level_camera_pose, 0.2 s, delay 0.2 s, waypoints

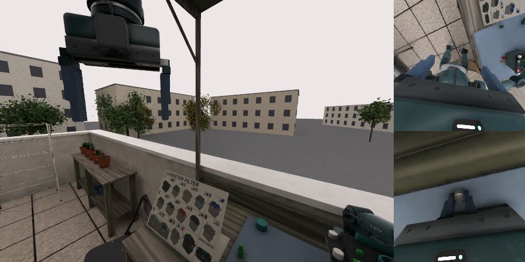R 591 579 427, 0 100 0, 79 -1 -61, 22. L -113 1 210, 0 100 0, 96 0 29, 110. Base. Camera 607, 0 14 99, 100 0 0
R648645357500600500579499439022 L472500303500600500596500529110 B500500500

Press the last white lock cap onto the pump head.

R648640357500600500580500440000
